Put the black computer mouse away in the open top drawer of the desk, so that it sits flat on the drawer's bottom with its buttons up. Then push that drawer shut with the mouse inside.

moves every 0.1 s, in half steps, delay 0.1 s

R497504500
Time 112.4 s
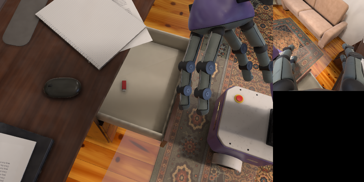C568 R535580283522559422415471455126t518426647i518574647m482574647r482426647e584493330

R492502501502508497500t500506500i500494500m500494500r500506500
R482500504506520495500t500512500i500489500m500489500r500511500
R474498506510528493500t500511500i500489500m500489500r500511500
R468500507511532491500t500509499i500490499m500490499r500510499
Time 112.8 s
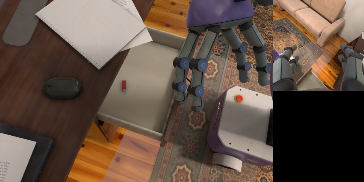C568 R533580284515561422410475463114t518435647i518565647m482565647r482435647e586492330

R465504507509534491500t500506500i500489500m500489500r500511500
R467504508507534493500t500505500i500489500m500489500r500511500
R467506508510534493500t500505500i500489500m500489500r500511500
R465508507510534493500t500507500i500496500m500496500r500504500
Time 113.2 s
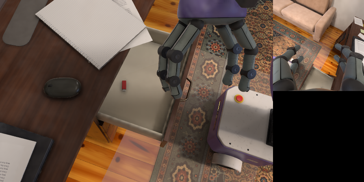C568 R526580285500566425402483485093t518443647i518552647m482552647r482448647e589491330

R464508509509534494500t500508500i500496500m500496500r500504500
R461510509509534494500t500503500i500499500m500499500r500501500
R460512508509534494500t500505500i500484499m500484499r500516499
R459514510509534494500t500499500i500498500m500498500r500502500
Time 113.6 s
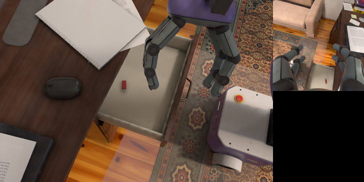C568 R517582287485572432401489510081t518450647i518547647m482547647r482453647e592490328

R459516510509534494500t500502500i500497500m500497500r500503500
R457518508509534494500t500502500i500506500m500506500r500494500
R454520509508534496500
R453522510510534497500
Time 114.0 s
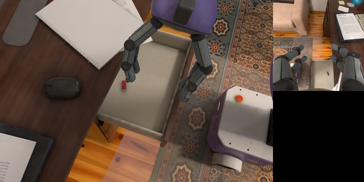C568 R508585289472577443407492535075t518453647i518544647m482544647r482456647e591490327

R453524510510536497500
R453526510508536499500
R452528512508534499500
R448530514507534500500
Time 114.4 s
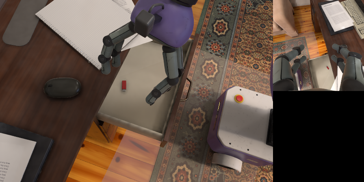C568 R497590292460581457419491558076t518454647i518546646m482546646r482454646e588491324

R448534514506536502500
R449536515506536502500
R448538517505534504500
R448542517503534507500
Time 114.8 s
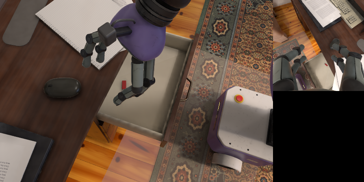C568 R486596296450582473437487577076t518454647i518546646m482546646r482454646e581495319

R449546520500536507500
R449546520497536508500
R450550521496534509500
R451552524492532511500
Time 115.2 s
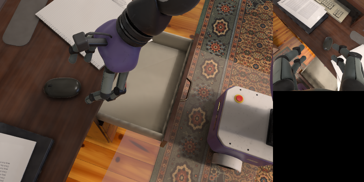C568 R474606300440579487461486591076t518454647i518546646m482546646r482454646e572501315

R452554525490532510500
R453552528487532511500
R453554520486528512500
R450556525483526513500
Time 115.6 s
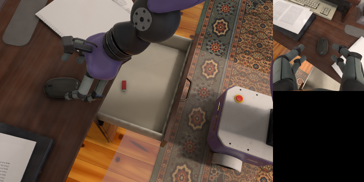C568 R464617305432574497485491599076t518454647i518546646m482546646r482454646e558510327

R453552520486518509500
R459544515491508509500
R470534511495502506500
R480528508
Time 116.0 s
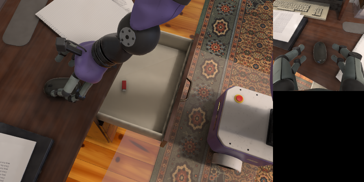C568 R455627310427568498497499600076t518454647i518546646m482546646r482454646e548523337

R489518502
hold
R497504500
hold
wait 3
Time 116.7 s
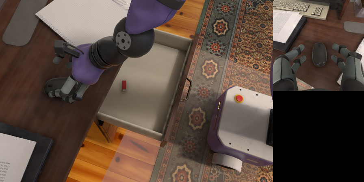C568 R453629310427568498497500600076t518454647i518546646m482546646r482454646e545527339

R496506502
hold
hold
hold
R489514502
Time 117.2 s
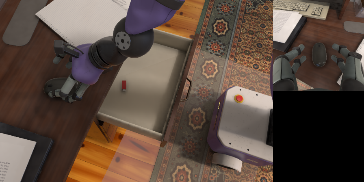C568 R452630310427568498497500600076t518454647i518546646m482546646r482454646e545527339

R479528502
R473542503
R473548503
R479544502
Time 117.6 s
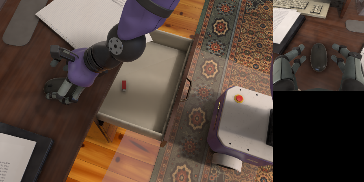C568 R448636311427568498497500600076t518454647i518546646m482546646r482454646e542532339

R486534499
R490524500
R492520501
hold
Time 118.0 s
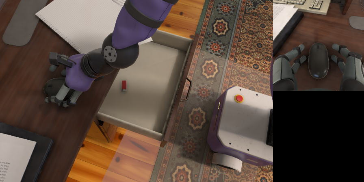C568 R445642311427568498497500600076t518454647i518546646m482546646r482454646e538539339

R499512502
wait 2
Rt500506500i500494500m500494500r500506500
Rt500511500i500489500m500488500r500512500
Rt500512500i500488500r500513500
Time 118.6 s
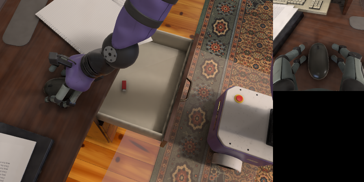C568 R445642311426568498497500600070t518457647i518543646m482545646r482454646e538540339

Rt500511500i500489500m500488500r500512500
Rt500505500i500495500m500495500r500510500
Rt500503500i500496500m500495500r500505500
Rm500495500r500505500
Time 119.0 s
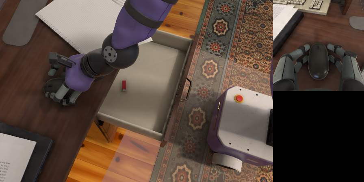C568 R445642311426568498497500600046t518469647i518531647m482536646r482463646e538540339

Rr500500501
hold
Rt500504499i500495499m500495499r500506499
Rt500509498i500488497m500488498r500513498
Rt500514496i500481495m500481496r500521496
Rm500481496r500521496
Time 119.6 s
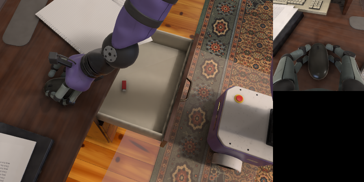C568 R445642311426568498497500600036t518473646i518526646m482534646r482463646e538540339

Rt500492502i500510503m500495501r500507501
R499504502i500516504r500508500
R499492502m500494501r500509501
R504472501m500492500r500510500
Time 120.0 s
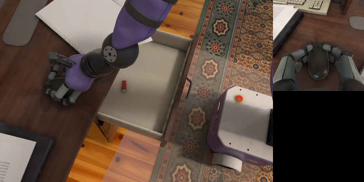C568 R445642311427568498497500600034t518474646i518524646m482535647r482464647e538539339

R513450502m500490499r500510499
R518446503m500489498r500511498
R519458504m500488498r500512498
R515476503m500487497r500513498
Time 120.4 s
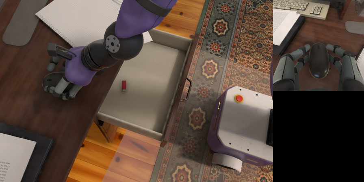C568 R448632311426568498497500600043t518470647i518530646m482536648r482466648e543531339

R506492502m500486497r500513497
Rm500485497r500514497
Rm500485496r500515496
Rm500484496r500516496
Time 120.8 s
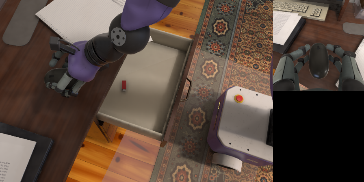C568 R450629312427568498497500600043t518470647i518530646m482535648r482466648e545527339

R506502499m500483496r500517496
R520502500500504500500m500482496
R540502499500508500500m500481496r500518496
R562504500498512499500r500519496
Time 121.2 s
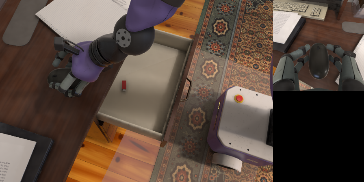C568 R454628311426568499499500600043t518470647i518530646m482535647r482466647e546526339

R579504500500518500500m500480495r500520495
R592506499500524500500m500479495
R599510500500528500500m500478495r500521495e528462481
R601516504501530498500m500477495r500522495
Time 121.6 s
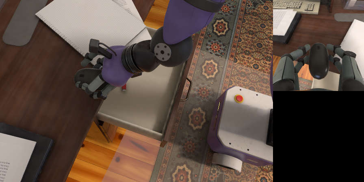C568 R473629311427568510514501599043t518470647i518530646m482534647r482466647e550520338

R599522507501534498500m500477494r500522494
R595528509501536498500m500476494r500523494
R590536516500536500500m500475494r500524494
R581546521500536500500m500474493
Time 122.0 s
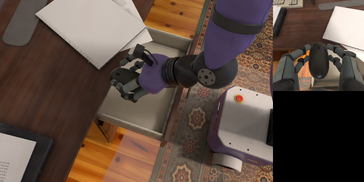C568 R494633314432568528538500592043t518470647i518530646m482534647r482466647e551518332

R567558526501536498500r500525493
R554572531501536498500m500473493
R538582537501536498500m500472493r500526493
R521588540501536498500m500471492r500527493e460570498
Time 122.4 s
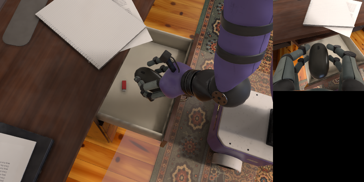C568 R509646321442568545561500579043t518470647i518530646m482534647r482466647e544528327

R508594540500534500500
R500596542500534500500m500470492r500528492
R494596540498530499500m500470491r500529492
R488596541498528499500m500469491
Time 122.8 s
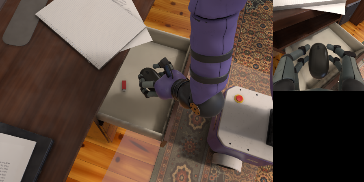C568 R511666330456568559580500560043t518470647i518530646m482534647r482466647e534548327

R488598541500524500500m500468491r500530491
R488598538500520500500m500468490
R489596536500514500500m500467490r500531491
R490596537r500532491e496572519
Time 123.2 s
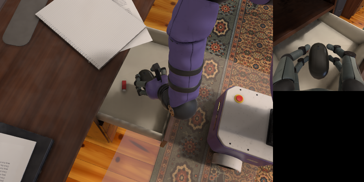C568 R509688339467568566589500545043t518470647i518530646m482534647r482466647e530568329

R494590533m500466489r500532490
R496576529r500533490
R496560522m500465489
R497548518m500464488r500534489
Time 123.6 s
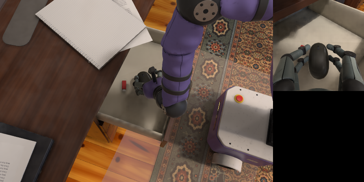C568 R508705346468567567590500544043t518470647i518530646m482534647r482466647e530586331

R498536513r500535489
R497528510m500463488
R496522509r500536488
R497518508m500462487
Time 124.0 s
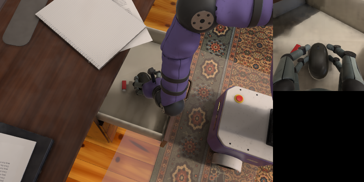C568 R508712349468567566590500544043t518470647i518530646m482533647r482466647e531593332

R498514506r500537488
Rm500461486r500538487
hold
Rr500539487
Rr500539486
Rt500493500i500506500m500466488r500534489
Rt500488500i500512500m500472491r500528491
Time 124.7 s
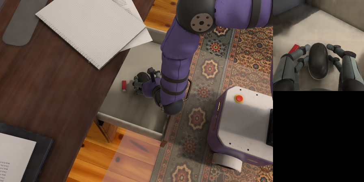C568 R508714350467568566590500544043t518470647i518530646m482533647r482466647e531595333

Rt500484500i500517500m500479494r500521494
Rt500488500m500482495r500518495
Rm500484496r500516496
Rm500486496r500513497
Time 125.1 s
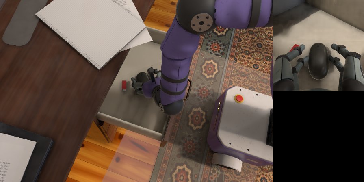C568 R508714350468568566590500544074t518455647i518545647m482534647r482466646e531595333

Rm500489497r500511498
Rm500491498r500508498
Rm500494499r500506499
Rm500496499r500503499
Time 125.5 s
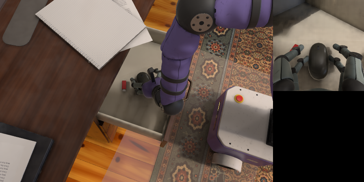C568 R508714350468568566590500544079t518452647i518547646m482535646r482465646e531595333

Rm500499500r500501500
Rm500501500r500499500
Rm500504500r500497500
Rm500506500r500495500
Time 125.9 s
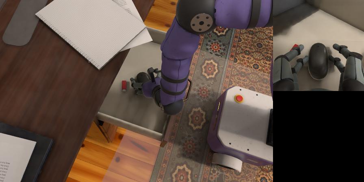C568 R508714350468568566590500544079t518452647i518547646m482536646r482463646e531595333

Rm500507500r500493500
Rm500509500r500492500
Rr500493500
hold
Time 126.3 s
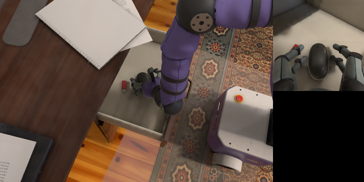C568 R508714350468568566590500544079t518452647i518547646m482544646r482456646e531595333

Rr500497500
hold
R500496497
R503484490m500501501
R508464479
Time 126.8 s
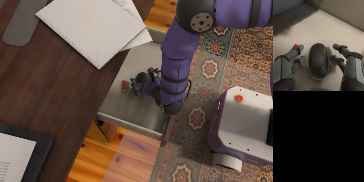C568 R508713350468568566590500544079t518452647i518547646m482547646r482452646e531594333

R514444471
R521430464500498500500
R528424454500494500500
R536426447500490500500
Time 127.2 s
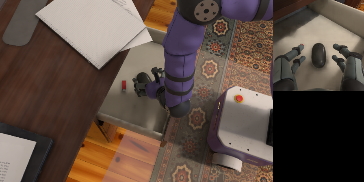C568 R511701343467568566589500545079t518452647i518547646m482548647r482452646e530583330

R545432441501488498500
R553444437503486500500
R560456430502484501500
R569470429502482501500e508484441
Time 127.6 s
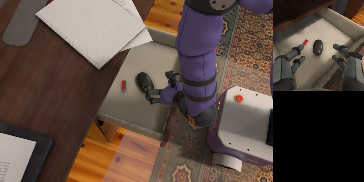C568 R521685330460567562585500553079t518452647i518547646m482548647r482452646e530570323

R573486429502482501500e510504431
R575502431503484500500e513518421
R575518431503484500500e518536414
R568538436502484501500
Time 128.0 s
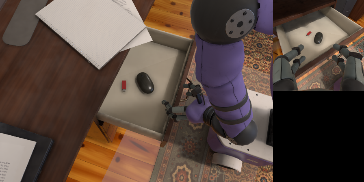C568 R537681314452566557576500564079t518452647i518547646m482548647r482452646e532571308

R558560443500486500500
R540576452500490500500
R517584466500494500500
R501576481500496500500
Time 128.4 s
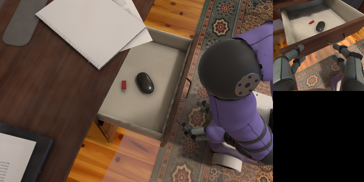C568 R550692301446566552569500572079t518452647i518547646m482548647r482452646e537587292

R492558494
R491536499
R494518498
hold
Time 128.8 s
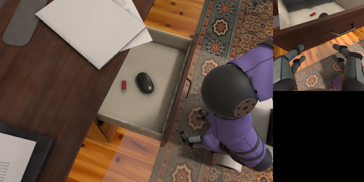C568 R549705299445565552568500573079t518452647i518547646m482548647r482452646e541597289

hold
hold
R488502503
R475502507
R467504508
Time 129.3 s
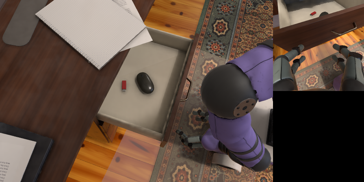C568 R548705299444565551568500573079t518452647i518547646m482548647r482452646e540597289

R463504510
R456502513502500501500e488484521
R446502517e485478524
R432504522502500501500t501498500e484472526
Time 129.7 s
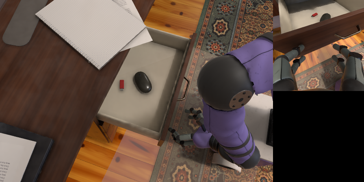C568 R540705301444565552568500573078t518454647i518547646m482548647r482452646e538595293

R419504528t501497500
R413504531502502504500t501496500
R412504530
R412502530503500502500t500496500
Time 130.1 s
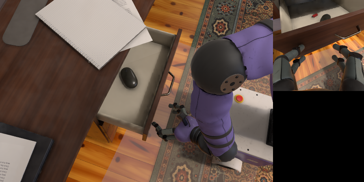C568 R524705306443564553568500573078t518454647i518547646m482548647r482452646e535592299

R411502532503500502500
R412504530502500504500
R413504528t501495500
R421504524500500503500
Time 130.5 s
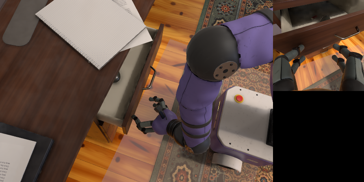C568 R506705313442561554568499573078t518453647i518547646m482548647r482452646e533590305

R429504523
R442504520500500503500
R452504515
R462504512
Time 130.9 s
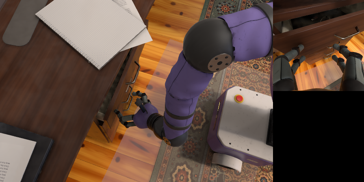C568 R491705318441560555568500573080t519452647i518547646m482548647r482452646e532591309

R467504511
R474504508
R478504506502500501500
R481504506
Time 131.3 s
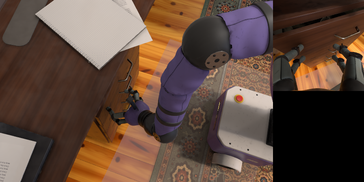C568 R484706320441559554568500573080t519452647i518547646m482548647r482452646e532592311

R484504506
R485502507
Rt500494500
R488504506
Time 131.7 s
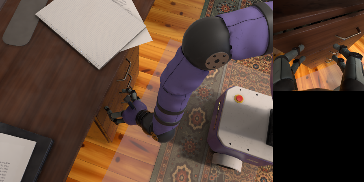C568 R482705320440559554567500574078t518454646i518547646m482548647r482452646e532593311

hold
R491504506t501492500
R504504501
R524502495
R550494482t501494500
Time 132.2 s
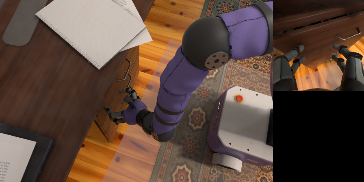C568 R482705321440558554567500574080t518451646i518547646m482548647r482452646e532593311

R570488474t500502500
R575480475t500505500
R568476478
R550480482
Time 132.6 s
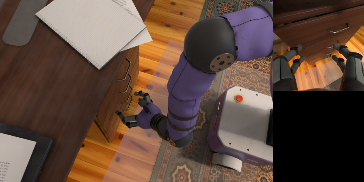C568 R496702316440559555568500574083t519449646i518548646m482548647r482452646e532588307

R533486489
R516494494
hold
hold
